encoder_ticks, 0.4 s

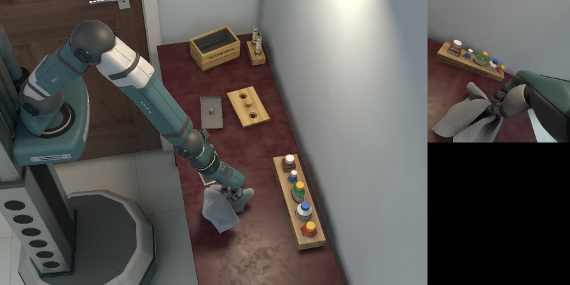R joints 27 32 115 -5 0, 557 -232 924, 0 0 -100, 89 -45 0, 0, tips 17 34 125, 22 51 126, 2 47 125. Torso joints 661. Base. Camera 429 -1009 2255, 6 58 -81, 99 -10 0
2351,2416,3360,1996,2049,0,17,34,125,22,51,126,2,47,125,661,0,0,2048

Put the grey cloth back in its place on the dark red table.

2439,2499,3189,2085,2047,0,20,68,110,18,27,114,5,38,120,661,0,0,2048
